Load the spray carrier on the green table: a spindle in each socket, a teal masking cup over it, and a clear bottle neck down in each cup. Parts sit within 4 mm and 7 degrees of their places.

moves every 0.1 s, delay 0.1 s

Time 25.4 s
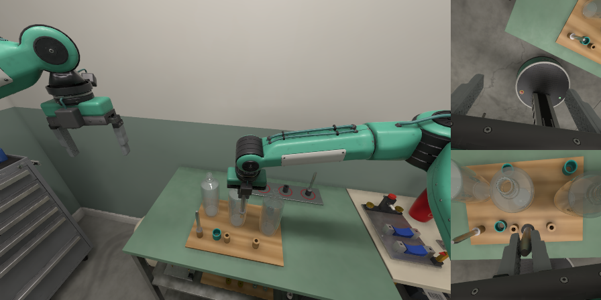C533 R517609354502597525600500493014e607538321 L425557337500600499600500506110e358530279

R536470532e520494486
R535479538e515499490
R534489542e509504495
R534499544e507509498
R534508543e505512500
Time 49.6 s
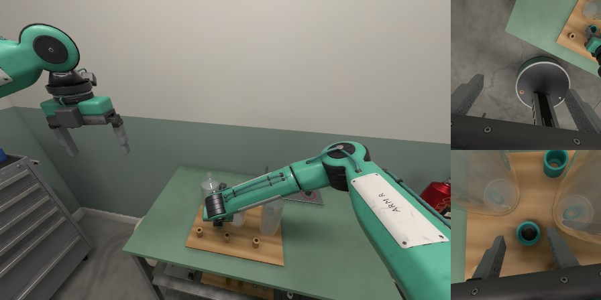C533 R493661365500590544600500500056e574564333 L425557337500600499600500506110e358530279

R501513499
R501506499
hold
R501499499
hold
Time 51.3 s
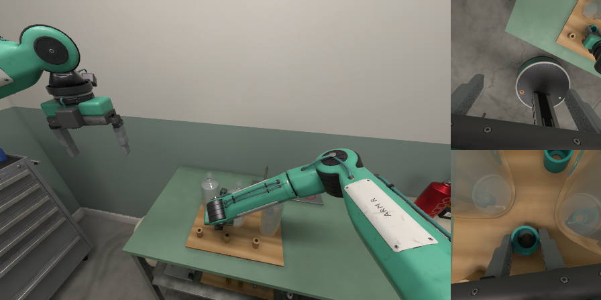C533 R494668366500590544600500500035e573568333 L425557337500600499600500506110e358530279

R501499499500500500494
R501495499
R501488499
R502477496
R503467491
R505459485
R509454480e516467497
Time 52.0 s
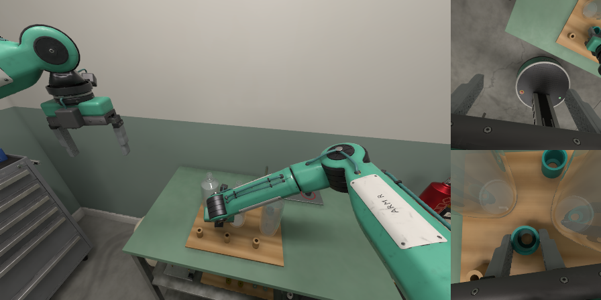C533 R494660365500590544600500500035e575563333 L425557337500600499600500506110e358530279

R513451477 Le501500502
R517450477500500500500
R521449480
R526453484
R531454492
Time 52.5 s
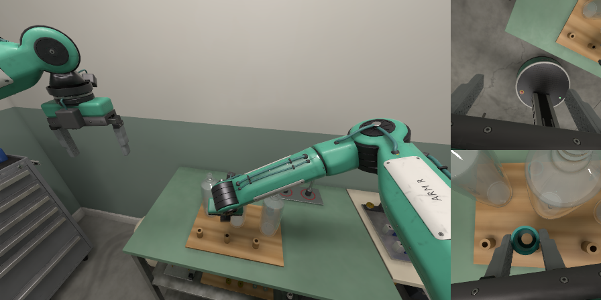C533 R501635355500590544600501500035e586545330 L425557337500600499600500506110e358531279

R536456500
R540461508
R542466516
R544472522
R545476527501500500500
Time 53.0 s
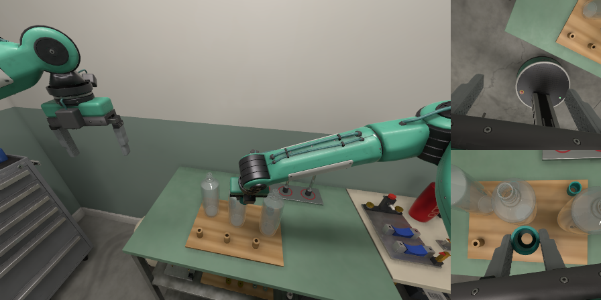C533 R519614356500590543600500500035e607533320 L425557337500600499600500506110e358531279

R545481529501501500500e533497477
R545484531501502500500
R545488532500503499500
R545491532500504499500
R545494533501505500500
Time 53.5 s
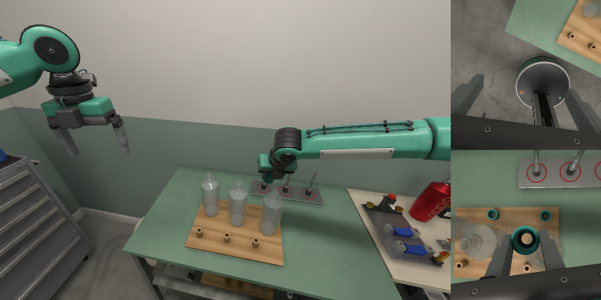C533 R542605372501590544600500498035e624532308 L425557337500600499600500506110e358530279

R546497533501505500500e512505491
R547500532500505499500
R547503531500505499500
R546507530501504500500
R547510529501503500500e506511497
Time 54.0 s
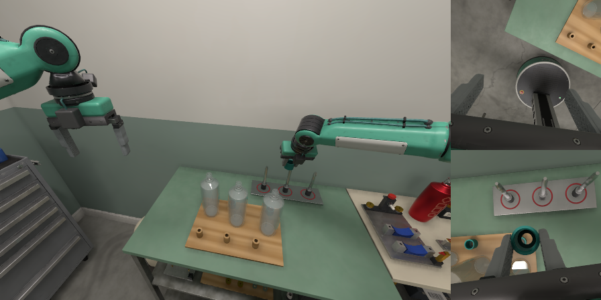C533 R566604389505590543599500489035e631536303 L425557337500600499600500506110e357531279

R547514526e505511498
R547516525e504513500
R546520523e503514501
R546523521
R542524517501501499500
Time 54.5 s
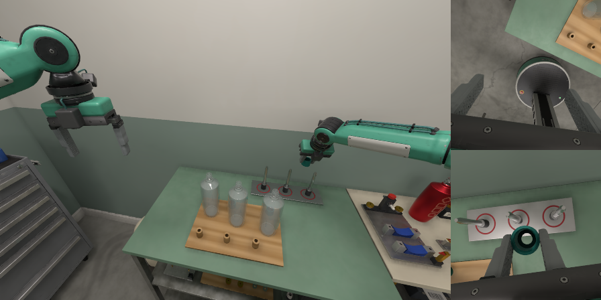C533 R590613404505590543599500487035e634542301 L425557337500600499600500506110e357531279

R536523514
R527520509
R518516505
R510510502
hold
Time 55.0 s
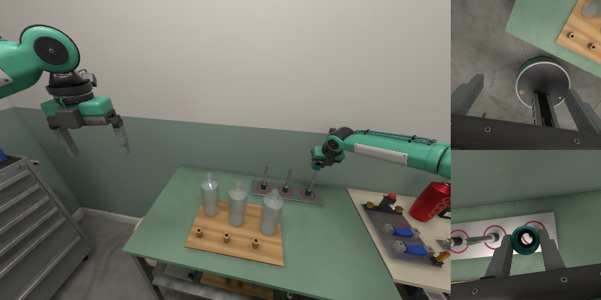C533 R607624411506590543599500486035e635550301 L425557337500600499600500506110e357530279

hold
hold
R499499499
R499500499
R500504499
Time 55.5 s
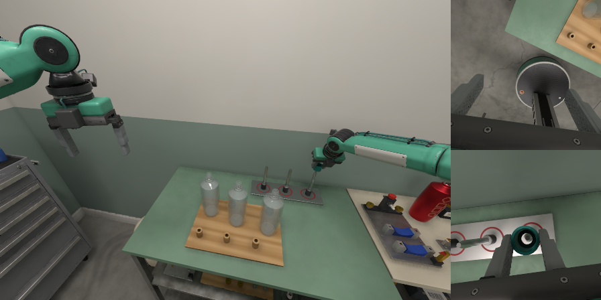C533 R608625411506590544599500486035e635550302 L425557337500600499600500506110e357530279

R500507499
R500508499
R499508499
R499509499
R500512499e495502505
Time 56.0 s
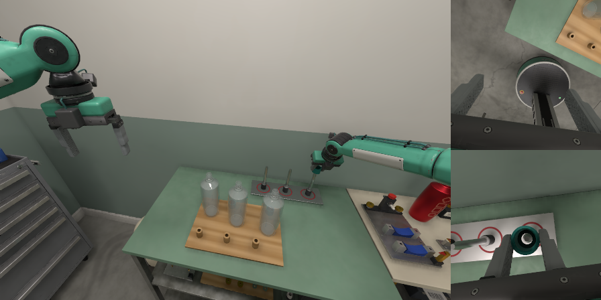C533 R608630411506590544599500486035e635552302 L425557337500600499600500506110e357530279

R500519499
R499526499
R499534498
R500537498
R500535498
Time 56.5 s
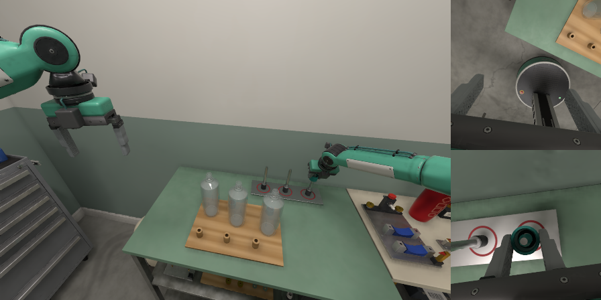C533 R608643411506590543599500486035e633556305 L425557337500600499600500506110e357530279

R500530498
R500522498e492511508
R500516498e492507508
R500510498
R500506498
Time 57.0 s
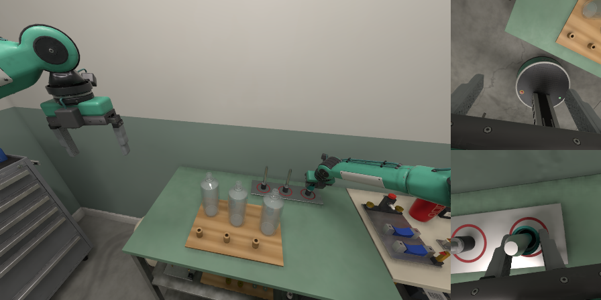C533 R608657411506590544599500486035e630563307 L425557337500600499600500506110e357531279

R500503498
hold
hold
R500500499500500500500
hold
hold
